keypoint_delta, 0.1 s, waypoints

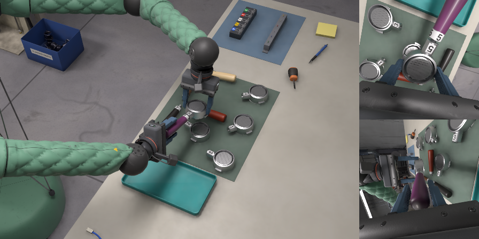R -60 1129 917, 50 34 80, -2 92 -38, 39. L 16 1167 1033, -11 98 -18, -93 -4 37, 69. Camera 1291, -3 77 64, 100 3 0

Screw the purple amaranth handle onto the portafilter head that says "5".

R499500500479510509522491490 L500498499509501497490501504
